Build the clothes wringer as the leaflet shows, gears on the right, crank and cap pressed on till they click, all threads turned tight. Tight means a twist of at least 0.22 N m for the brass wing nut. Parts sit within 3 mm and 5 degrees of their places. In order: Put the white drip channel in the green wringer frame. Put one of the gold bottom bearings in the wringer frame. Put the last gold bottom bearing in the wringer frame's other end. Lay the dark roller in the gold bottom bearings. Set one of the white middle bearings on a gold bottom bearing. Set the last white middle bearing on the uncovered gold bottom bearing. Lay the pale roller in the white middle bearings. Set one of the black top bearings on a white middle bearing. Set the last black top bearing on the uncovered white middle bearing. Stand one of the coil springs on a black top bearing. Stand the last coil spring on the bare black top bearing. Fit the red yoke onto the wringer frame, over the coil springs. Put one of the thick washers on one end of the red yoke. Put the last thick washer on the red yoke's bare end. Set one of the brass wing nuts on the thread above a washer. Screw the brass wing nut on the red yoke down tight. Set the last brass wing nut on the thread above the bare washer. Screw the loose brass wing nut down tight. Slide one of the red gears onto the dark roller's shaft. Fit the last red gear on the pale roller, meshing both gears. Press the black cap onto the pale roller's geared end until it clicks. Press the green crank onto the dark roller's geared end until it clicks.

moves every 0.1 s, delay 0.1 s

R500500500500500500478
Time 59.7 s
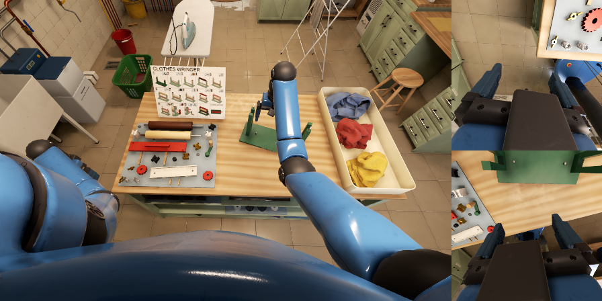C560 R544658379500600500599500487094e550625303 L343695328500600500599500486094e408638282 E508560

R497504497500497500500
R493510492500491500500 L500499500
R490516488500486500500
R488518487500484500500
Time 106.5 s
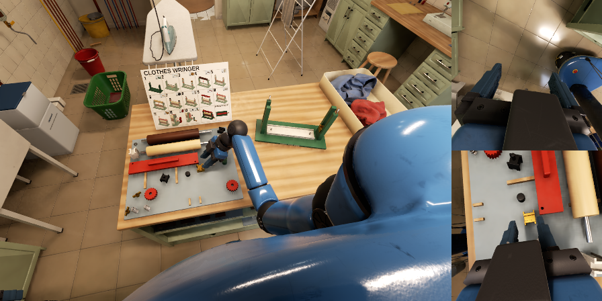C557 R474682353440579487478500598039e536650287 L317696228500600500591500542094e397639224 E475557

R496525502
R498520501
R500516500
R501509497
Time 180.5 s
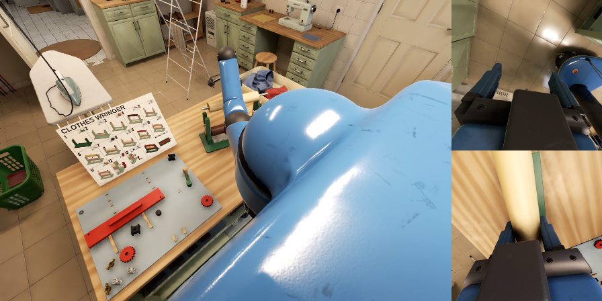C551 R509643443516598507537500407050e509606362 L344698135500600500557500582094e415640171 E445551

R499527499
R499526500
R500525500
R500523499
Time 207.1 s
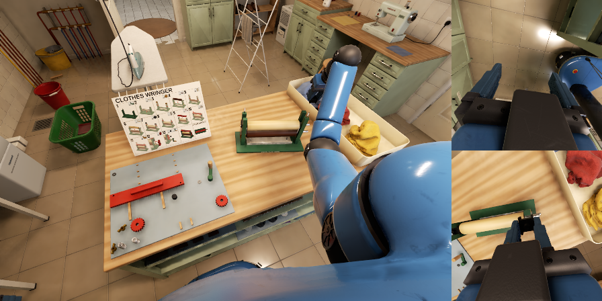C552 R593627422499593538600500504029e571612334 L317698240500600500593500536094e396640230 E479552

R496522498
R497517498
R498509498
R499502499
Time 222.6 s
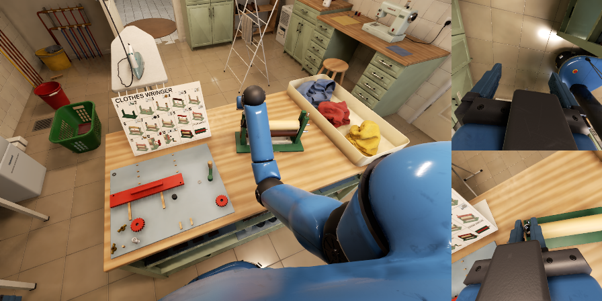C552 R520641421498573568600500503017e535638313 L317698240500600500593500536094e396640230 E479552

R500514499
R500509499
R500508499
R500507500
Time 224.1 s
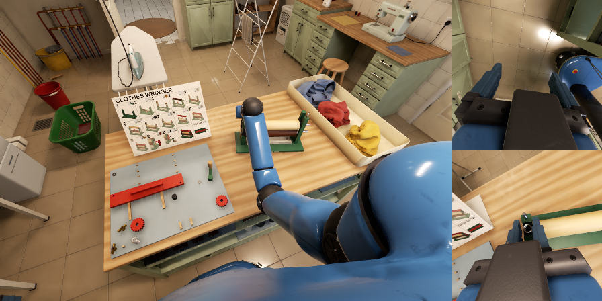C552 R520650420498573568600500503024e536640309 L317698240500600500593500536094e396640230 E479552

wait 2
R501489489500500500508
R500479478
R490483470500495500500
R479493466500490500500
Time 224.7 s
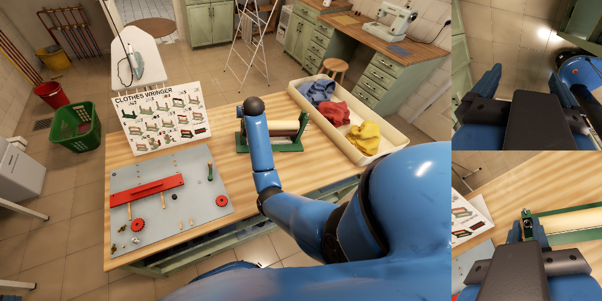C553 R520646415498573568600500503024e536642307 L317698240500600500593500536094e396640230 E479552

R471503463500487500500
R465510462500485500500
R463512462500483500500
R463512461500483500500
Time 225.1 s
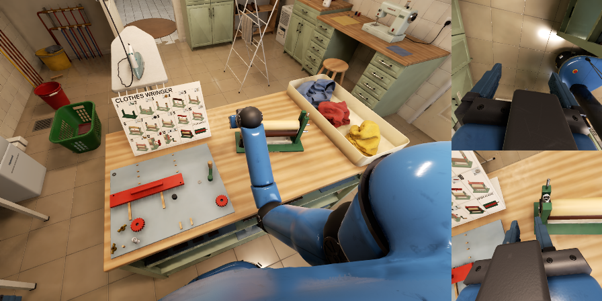C552 R508646400485573567598500522032e536647296 L317698240500600500593500536094e396640230 E479552

R463512460500483500500
R463511461500483501500
R463511461499483501500
R463512460499483500500
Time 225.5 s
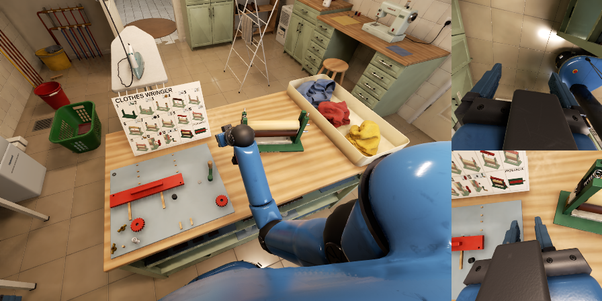C552 R492651382469573561589500546032e536651284 L317698240500600500593500536094e396640230 E479552

R464512460500483500500
R464511460500483500500
R464511461500483500500
R464512460499483501500
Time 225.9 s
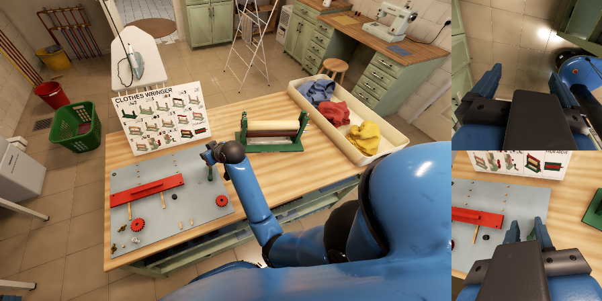C552 R476656364454573551574499567032e538653274 L317698240500600500593500536094e396640230 E479552

R465511460499483501500
R465511460500483500500
R464512460500483500500
R465512459500483500500
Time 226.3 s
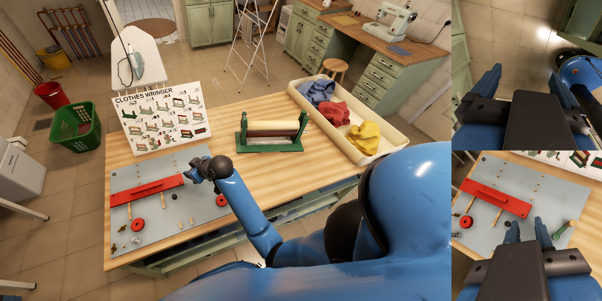C552 R460661346443573537554500584032e540654269 L317698240500600500593500536094e396640230 E479552

R465511459500483500500
R465511460499483501500
R465510460499483501500
R465511459500483500500
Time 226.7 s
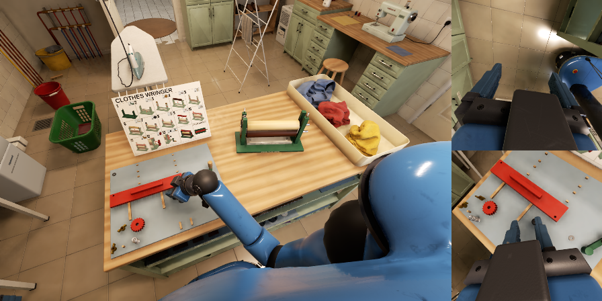C552 R444667328435573521531500595032e539654268 L317698240500600500593500536094e396640230 E479552

R466511460500483500500
R466511460499483500500
R466510460500483500500
R467510460500484501500
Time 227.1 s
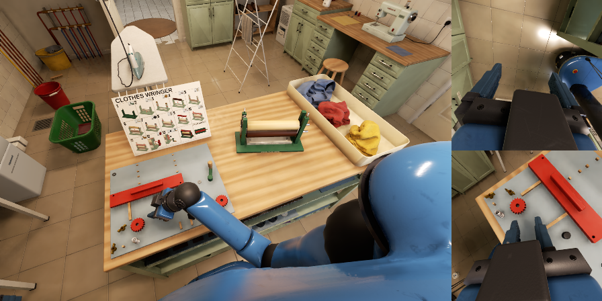C552 R429672309432573504505500600032e535653269 L317698240500600500593500536094e396640230 E479552

R471509466499486501500
R478507474500489500500
R488503486500494500500
R497500496
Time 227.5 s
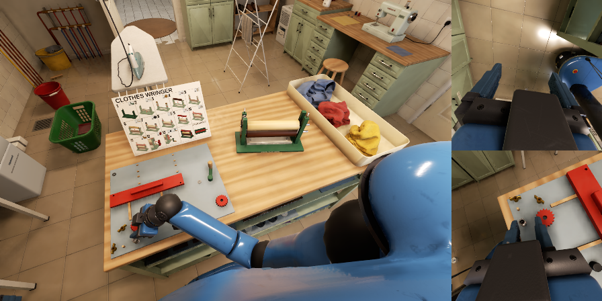C552 R417676294433573489484500599032e528652270 L317698240500600500593500536094e396640230 E479552

hold
hold
R500500500
hold
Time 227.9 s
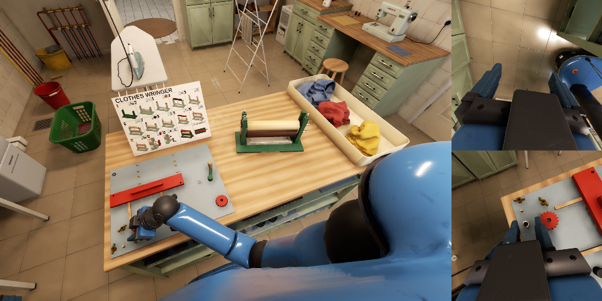C552 R416676293433573488482500598032e527652270 L317698240500600500593500536094e396640230 E479552

R496506498500499500500
R490515494
R488520493500499500500
R491519495
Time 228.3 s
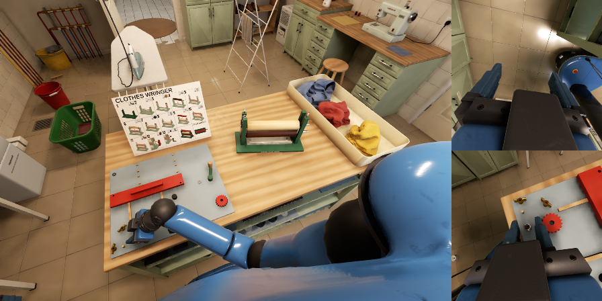C552 R413681291433573487481500598032e526652270 L317698240500600500593500536094e396640230 E479552

R495517497
R499515499
R501511500
R501505500
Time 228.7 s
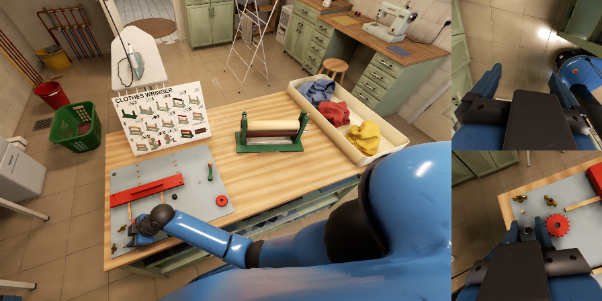C552 R411688290433573487481500598032e525651270 L317698240500600500593500536094e396640230 E479552

hold
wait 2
R500499500500500500477
hold
hold
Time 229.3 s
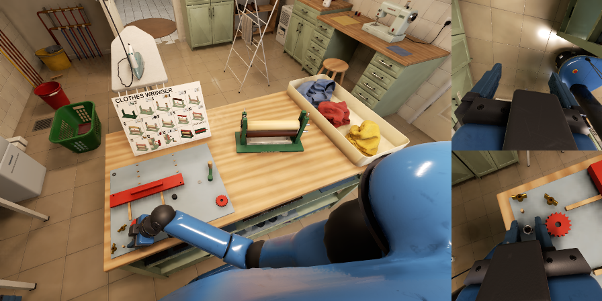C552 R411689290433573487481500598030e525651270 L317698240500600500593500536094e396640230 E479552

R500500500
hold
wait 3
R500487500
R502474503
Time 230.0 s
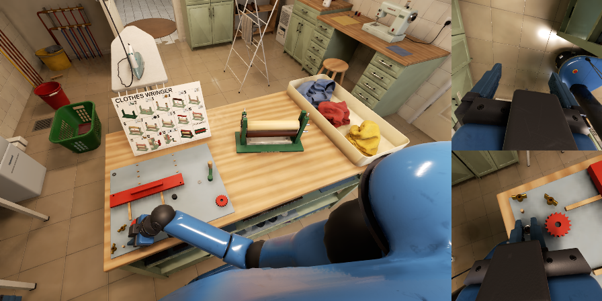C552 R411689290433573487481500598017e525651270 L317698240500600500593500536094e396640230 E479552

R512471513500503500500
R523475523500507500500
R531478530501509501500
R535479533501510501500
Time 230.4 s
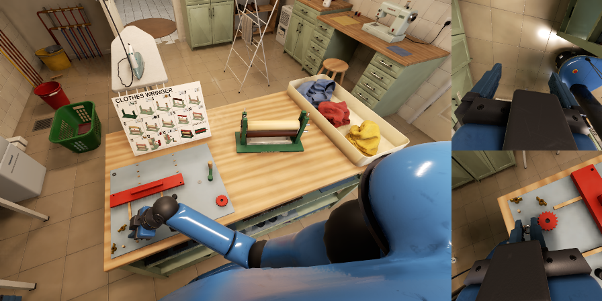C552 R416678296432573491486500599017e528652270 L317698240500600500593500536094e397640230 E479552

R536480534500511500500
R535480535500511500500
R535479535501511501500
R536480535501511501500
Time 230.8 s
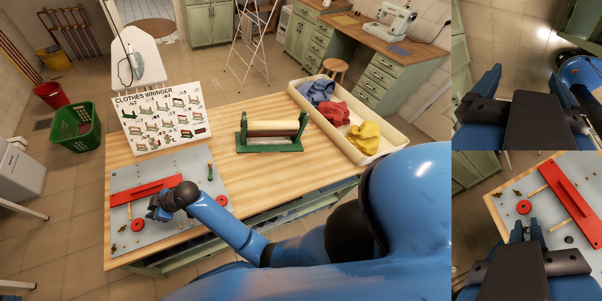C552 R432668311431572502502499600017e535653269 L317698240500600500593500536094e396640230 E479552

R536480535501511500500
R536479535501511500500
R536480535501511500500
R536480535501511500500
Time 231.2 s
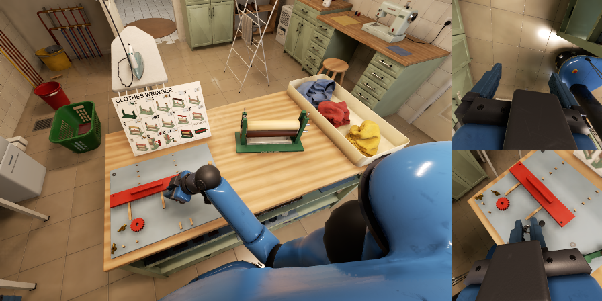C552 R448659326431571514518498598017e539654269 L317698240500600500593500536094e396640230 E479552

R536479536501511501500
R536480536500511501500
R536480535500511500500
R536479535501511500500
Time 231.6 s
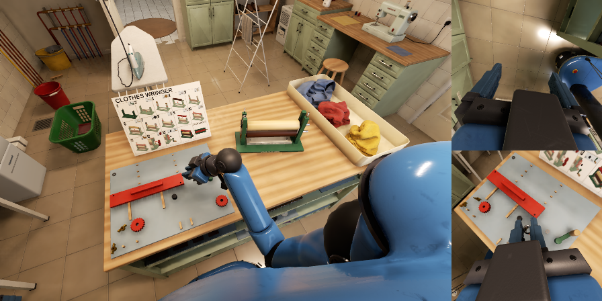C552 R464650342434570526534498594017e539653272 L317698240500600500593500536094e396640230 E479552

R537480535501511500500
R538480536501511500500
R539482535501511500500
R540484534500511500500
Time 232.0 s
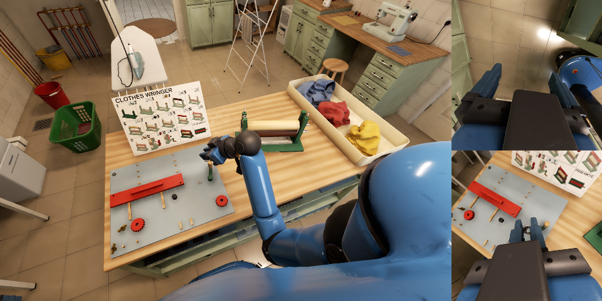C552 R480641358439570537549497587017e538652280 L317698240500600500593500536094e396640230 E479552

R542486533500512500500
R543488532500512500500
R544491530500512500500
R546492530500513500500
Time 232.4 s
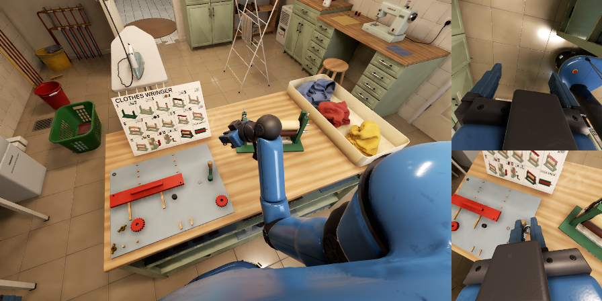C552 R498634372446570547564497577017e540650289 L317698240500600500593500536094e396640230 E479552

R547494529500513500500
R547497527500512500500
R548499526499512500500
R548499526499513500500
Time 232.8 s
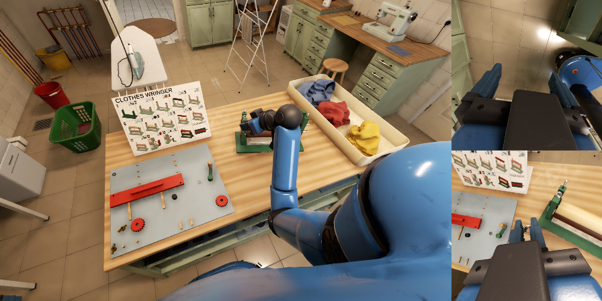C552 R519632385455570556577498564017e545648296 L317698240500600500593500536094e396640230 E479552

R549500525499513500500
R548500525499513499500
R548500525499513499500
R549500524499513500500
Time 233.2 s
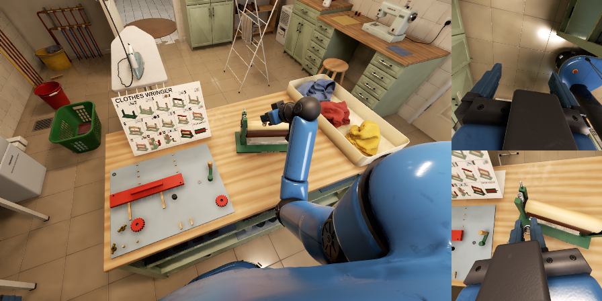C552 R541632397467571562588499548017e551645302 L317698240500600500593500536094e396640230 E479552

R549499524500512500500
R549499525500512499500
R548500525499513499500
R548500524499513500500
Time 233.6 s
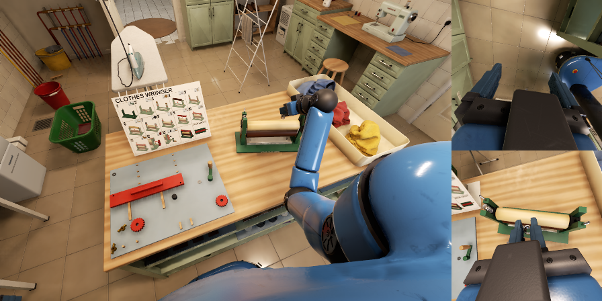C552 R563632408479572566595500531017e558640309 L317698240500600500593500536094e396640230 E479552

R548500524499513500500
R547500523499512499500
R541499520500510499500
R532499516500509500500
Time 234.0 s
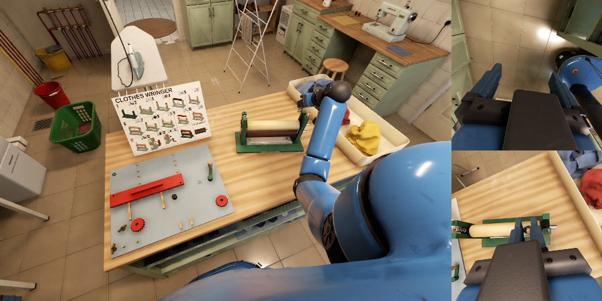C552 R584632419492573568599500512017e566633317 L317698240500600500593500536094e396640230 E479552

R517499509
hold
hold
hold
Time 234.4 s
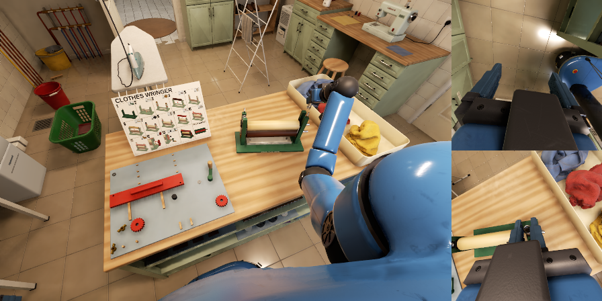C553 R593632423497573568600500504017e569630320 L317698240500600500593500536094e396640230 E479552

hold
hold
R500513500
R500525500
